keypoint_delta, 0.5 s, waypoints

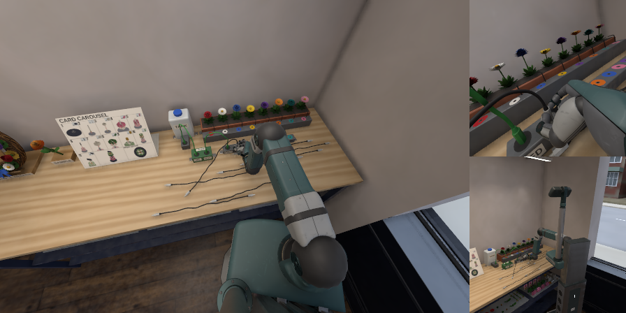R 7 852 639, -72 45 54, 59 -2 81, 1, tips 20 35 104, 19 58 107, 6 45 62. Base. Head 10 57. Camera 894, 0 84 54, 100 0 0

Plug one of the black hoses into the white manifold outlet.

R500497499497502495503503502t500498500i500502500m500500501 B500500500
